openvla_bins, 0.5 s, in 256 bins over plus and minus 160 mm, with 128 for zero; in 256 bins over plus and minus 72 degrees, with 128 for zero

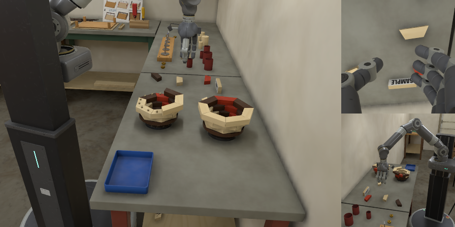R 82 -296 1404, -3 87 50, 21 -48 85, 56, tips 0 -41 176, 30 39 178, 0 38 178, -30 38 178. Base. Camera 610, 3 -87 -49

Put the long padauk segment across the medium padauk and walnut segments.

154 132 150 129 93 107 94 128 128 128 128 128 128 128 128 128 128 128 128 128 128 128
